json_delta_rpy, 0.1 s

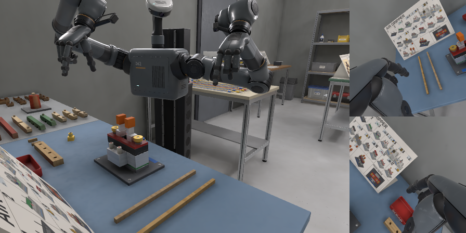R 579 33 302, 0 0 -100, 100 0 0, 71, tips 17 -13 122, 29 105 124, 6 44 77, -13 40 72. L 404 451 280, 0 0 -100, -100 0 0, 71, tips 17 13 122, 29 -105 124, 6 -44 75, -13 -40 67. Base. Camera 1068 626 375, -85 -44 -30, -46 89 0

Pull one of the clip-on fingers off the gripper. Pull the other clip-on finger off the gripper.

{"right": {"ring": {"ring_x": -0.5, "ring_y": 0.9, "ring_z": -3.0}}}
